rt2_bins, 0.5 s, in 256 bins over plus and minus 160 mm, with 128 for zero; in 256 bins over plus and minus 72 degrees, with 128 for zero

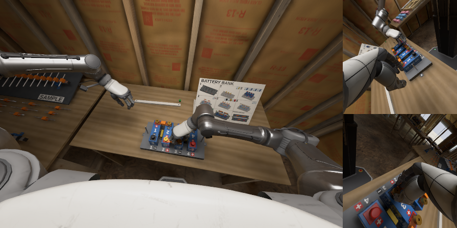R 378 -16 139, 2 -1 -100, -32 95 -1, 27, tips 15 29 134, 25 72 135, 7 73 135, -11 44 71. L 506 299 263, 0 0 -100, 20 98 0, 28, tips 15 -28 134, 26 -72 135, 7 -73 135, -11 -44 71. Base. Head 5 55. Camera 127 8 761, 57 5 -82, 9 -100 0

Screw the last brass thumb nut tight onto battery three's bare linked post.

0 128 128 128 128 128 230 186 128 128 128 128 128 128 128 128 128 128 128 128 128 128 128 128 128 128 185 128 128 128 128 128 128 128 128 128 128 128 128 128 128 128 128 128
